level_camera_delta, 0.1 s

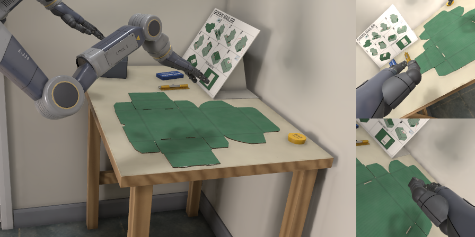R 29 449 1237, 3 100 6, 81 -6 58, 38, tips 53 90 67, 25 133 108, 4 153 102, -18 145 98, -39 125 83. L -309 394 1434, 0 100 0, -92 0 -39, 42, tips 55 -91 68, 27 -144 97, 4 -153 102, -18 -145 97, -38 -123 85. Base. Camera 1389, 4 40 92, 100 -9 0

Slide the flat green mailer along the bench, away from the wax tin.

R537507488499504500502t499499499i501505495m500500500r500500500l500500499 L500500500500500500501t501500500i500498497m500500500r500500500l500500500 B500500500
